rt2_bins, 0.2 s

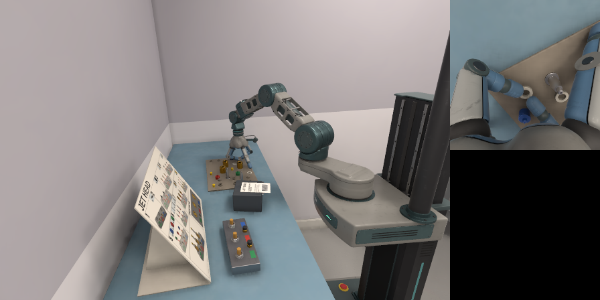R 406 -533 0, -1 3 -100, 94 35 0, 14, tips 0 -16 127, 123 0 139, 0 17 127, -123 0 139. Base. Camera 521 764 568, -3 -94 -35, -100 5 -6

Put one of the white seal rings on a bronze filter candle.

0 128 128 130 128 128 128 255 128 128 128 126 128 128 128 128 128 128 128 128 128 128 128
